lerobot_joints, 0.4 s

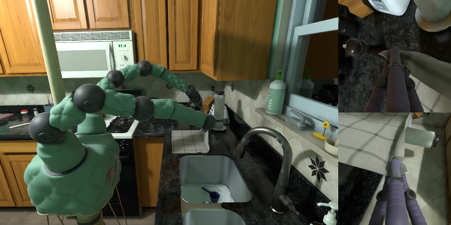R joints -18 62 43 18 -111 -45 -57, 698 292 449, 21 93 -31, -55 37 75, 4. L joints 25 40 14 63 -86 34 76, 696 623 447, 41 63 -66, 71 -67 -20, 4. Torso joints 380. Camera 483 -767 842, -3 95 -30, 100 2 -2
{"right_j1.pos": -18.5, "right_j2.pos": 61.8, "right_j3.pos": 43.4, "right_j4.pos": 18.3, "right_j5.pos": -111.4, "right_j6.pos": -45.1, "right_j7.pos": -56.8, "right_grip.pos": 4, "left_j1.pos": 25.4, "left_j2.pos": 40.1, "left_j3.pos": 13.5, "left_j4.pos": 62.9, "left_j5.pos": -86.5, "left_j6.pos": 34.3, "left_j7.pos": 76.0, "left_grip.pos": 4, "t1.pos": 379.8}

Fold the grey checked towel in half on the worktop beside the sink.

{"right_j1.pos": -18.5, "right_j2.pos": 60.2, "right_j3.pos": 45.8, "right_j4.pos": 18.6, "right_j5.pos": -111.1, "right_j6.pos": -45.0, "right_j7.pos": -59.4, "right_grip.pos": 0, "left_j1.pos": 25.8, "left_j2.pos": 38.5, "left_j3.pos": 15.6, "left_j4.pos": 64.0, "left_j5.pos": -89.9, "left_j6.pos": 34.0, "left_j7.pos": 80.3, "left_grip.pos": 0, "t1.pos": 379.8}
